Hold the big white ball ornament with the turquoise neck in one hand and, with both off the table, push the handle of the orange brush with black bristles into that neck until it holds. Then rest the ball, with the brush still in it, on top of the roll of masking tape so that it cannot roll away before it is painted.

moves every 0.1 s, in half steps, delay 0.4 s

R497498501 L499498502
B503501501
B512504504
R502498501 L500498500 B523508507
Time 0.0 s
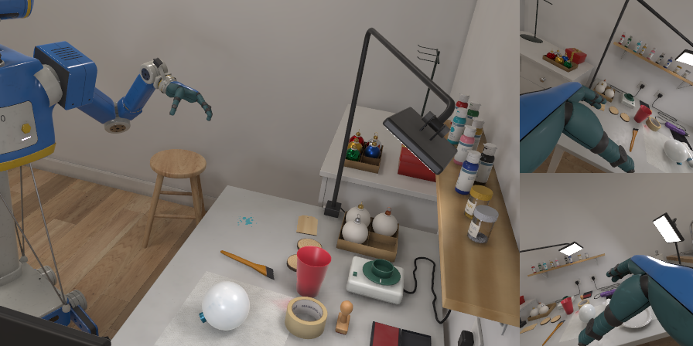C527 R372637480574539554567467433096t515488623i521606624m504606625e265680503 L459650639521542412404492473096t515512623i521394624m504394625e382690712

B534512511
B544516514
B551519517
B557521519
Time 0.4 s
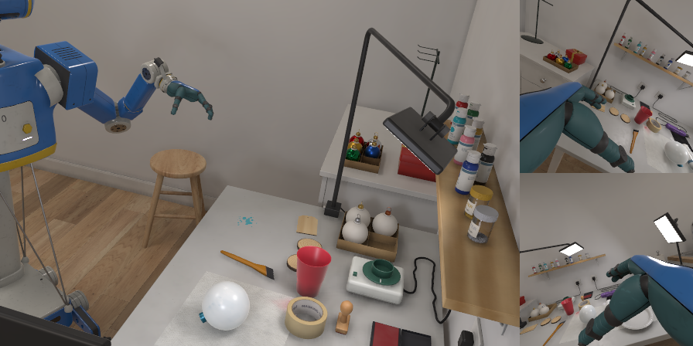C527 R376637479574539555567467434096t515488623i521606624m504606625e271680501 L462649639522542412404492472096t515512623i521394624m504394625e386690711

B559522519
B561522519
B559521519
B556520519
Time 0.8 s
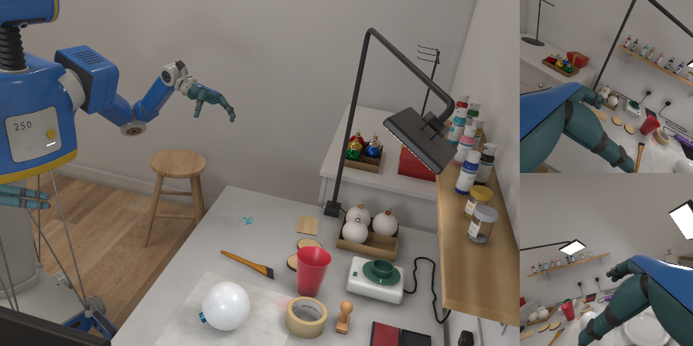C527 R406637475571539559571467437096t515488623i521606624m504606625e299680492 L484650639526542413406492468096t515512623i521394624m504394625e403690708

B549518517
B541515514
B532511510
B521507507
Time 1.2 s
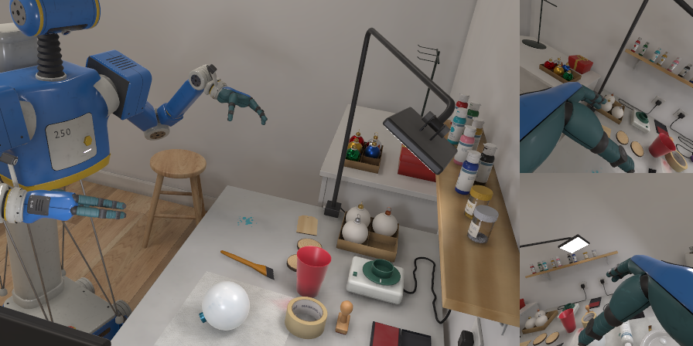C527 R442637472567540563574467441096t515488623i521606624m504606625e332680483 L509650641531543415408491462096t515512623i521394624m504394625e424690704

B510503503
hold
hold
hold
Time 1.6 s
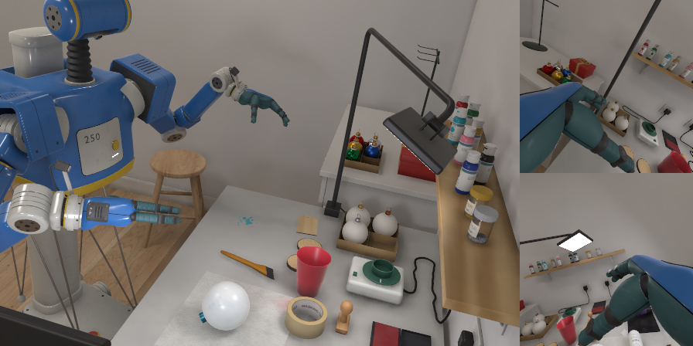C527 R462637472565540565576467444096t515488623i521606624m504606625e352680479 L524650643534542416409491459096t515512623i521394624m504394625e436690703

hold
hold
hold
hold
